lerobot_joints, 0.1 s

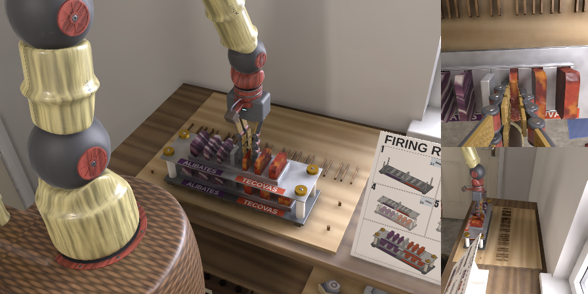R joints 15 10 43 102 2 24 -15, 471 -111 157, 0 2 -100, -3 -100 -2, 9. Torso joints 324. Base. Camera -388 -516 956, 67 38 -63, 44 -90 -8
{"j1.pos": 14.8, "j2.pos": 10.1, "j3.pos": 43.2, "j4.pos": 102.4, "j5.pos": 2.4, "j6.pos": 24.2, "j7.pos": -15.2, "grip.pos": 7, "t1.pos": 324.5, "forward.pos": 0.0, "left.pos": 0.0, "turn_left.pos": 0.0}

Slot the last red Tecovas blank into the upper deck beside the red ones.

{"j1.pos": 14.7, "j2.pos": 10.2, "j3.pos": 43.2, "j4.pos": 102.4, "j5.pos": 2.4, "j6.pos": 24.3, "j7.pos": -15.1, "grip.pos": 15, "t1.pos": 324.5, "forward.pos": 0.2, "left.pos": -0.1, "turn_left.pos": 0.0}
